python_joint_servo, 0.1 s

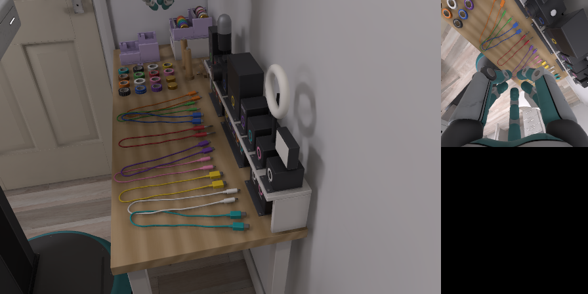R joints -11 14 111 1 54 108, 532 97 406, 1 1 -100, -12 -99 -1, 26, tips 0 -21 147, 20 -7 147, 12 17 146, -13 17 147, -20 -6 146. Torso joints 820. Base. Camera 470 -896 682, 16 78 -60, 97 -22 -2
arm.servo_j([-0.195, 0.248, 1.938, 0.013, 0.943, 1.881])
arm.gripper.move(0.026)
arm.move_thumb(0.000, -0.021, 0.147)
arm.move_index(0.020, -0.007, 0.147)
arm.move_middle(0.012, 0.017, 0.146)
arm.move_ring(-0.013, 0.017, 0.147)
arm.move_little(-0.020, -0.006, 0.146)
torso.move(0.820)
base.move(0.000, 0.000, 0.000)

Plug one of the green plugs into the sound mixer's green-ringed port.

arm.servo_j([-0.216, 0.300, 1.933, 0.047, 0.869, 1.870])
arm.gripper.move(0.027)
arm.move_thumb(0.000, -0.021, 0.146)
arm.move_middle(0.013, 0.017, 0.147)
arm.move_little(-0.020, -0.006, 0.147)
